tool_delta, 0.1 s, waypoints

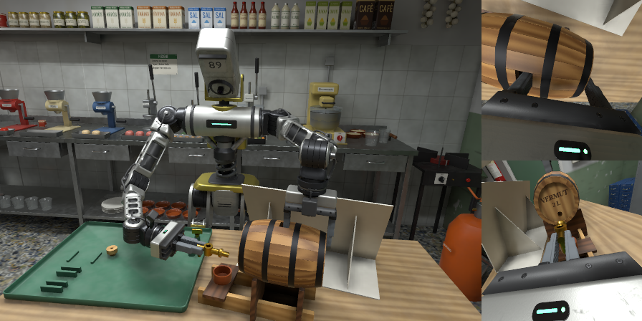R -104 474 727, 95 8 -29, -30 8 -95, 13. L 166 387 647, 0 100 0, 96 0 -29, 88. Base. Camera 1403, 0 29 96, 100 -2 0

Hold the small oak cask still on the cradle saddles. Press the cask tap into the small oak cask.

R501502525501510491488 L499501500499500499490 B500500500
